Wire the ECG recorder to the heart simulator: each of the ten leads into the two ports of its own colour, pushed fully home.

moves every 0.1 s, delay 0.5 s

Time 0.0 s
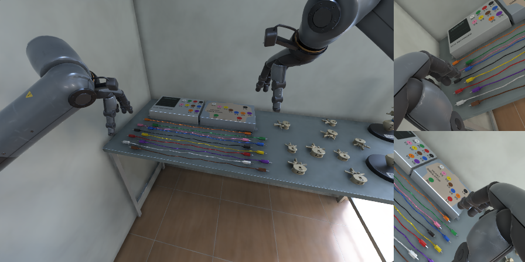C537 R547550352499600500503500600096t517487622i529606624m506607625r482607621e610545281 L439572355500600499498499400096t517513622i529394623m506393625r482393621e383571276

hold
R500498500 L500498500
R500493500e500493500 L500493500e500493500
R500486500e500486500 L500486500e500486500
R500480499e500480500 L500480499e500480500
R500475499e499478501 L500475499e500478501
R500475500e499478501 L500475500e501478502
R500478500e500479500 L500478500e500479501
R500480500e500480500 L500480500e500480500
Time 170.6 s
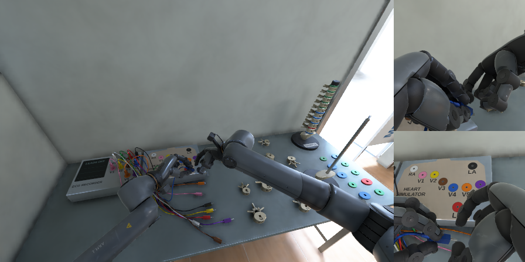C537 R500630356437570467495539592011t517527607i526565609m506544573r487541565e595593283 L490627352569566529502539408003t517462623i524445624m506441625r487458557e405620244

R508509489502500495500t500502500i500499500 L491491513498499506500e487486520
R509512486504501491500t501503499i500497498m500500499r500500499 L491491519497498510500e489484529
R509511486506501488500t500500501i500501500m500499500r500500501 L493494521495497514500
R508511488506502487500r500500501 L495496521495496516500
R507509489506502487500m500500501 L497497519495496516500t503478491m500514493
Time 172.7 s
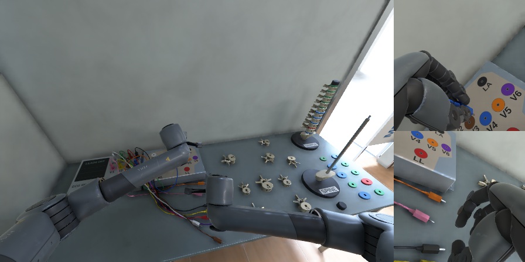C538 R514652338499600500519501598008t517529608i525563609m506544575r487540566e594598280 L481635386493599511497511401003t517462622i524445624m506441625r486457556e419598293

R500501500 Lt502480492
R499505501500499500500 L499505500500500499500
R498511503500497500500 L497510501
R497516504500495500500 L498512502500500499500
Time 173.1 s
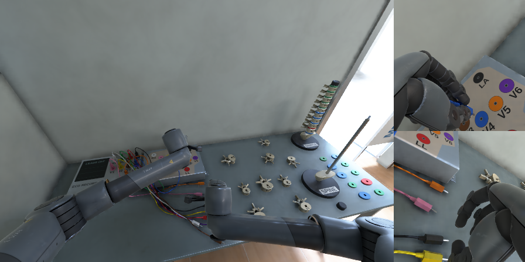C537 R514656337500600500519500598008t517529608i525563609m506544575r487540566e594599280 L481640387493599511497511401003t517462623i524445624m506441624r486457556e420599292

R498519504500494500500 L499509501
R498520503 L500507500
R498519501 L501506499
R499515501 L501506499
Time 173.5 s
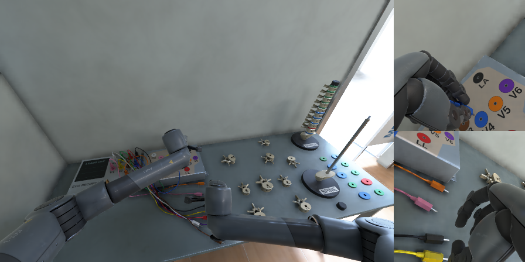C537 R514658338500600500518500598008t517529608i525563609m506544575r487540566e594599279 L480641387494599511497511401003t517462623i524445624m506441624r486457556e420600292

R500511500t500501500i500497500 L500506500
R501511499t500503501i499495500 L500507501
R502511499500500500500i500495500 L500508501t502479491i499511496m500513495
Ri500496500 L499510501t503475489i499512495m500514494
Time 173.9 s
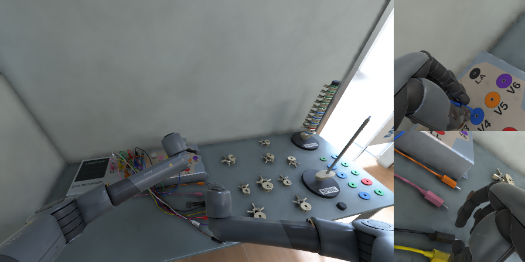C537 R513667339500600500512500599007t517530608i525563609m506544575r487540566e592601279 L480646387494599511497511401003t517462623i524445624m506441624r486457556e420601291

Rt501501502 L499513501t503472487i499514494m500516492
Rt501498501i500497498 L499514501t504470485i499515493m500518491
Rt501500500i500496497m500500498r500500499 L499516501
Rm500500497r500500498 L498518501
